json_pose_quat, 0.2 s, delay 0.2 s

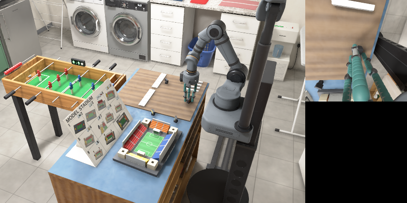R 318 -164 35, 0 0 -100, -65 -76 0, 39. Base. Camera -68 1370 1173, 31 -74 -60, -92 -39 1
{"arm": {"position": [0.318, -0.164, 0.035], "rotation": [0.002, 0.938, -0.345, 0.000], "gripper": 0.039}, "base": [0.000, 0.000, 0.000]}

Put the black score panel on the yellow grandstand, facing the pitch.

{"arm": {"rotation": [0.002, 0.937, -0.349, 0.000], "gripper": 0.016}}
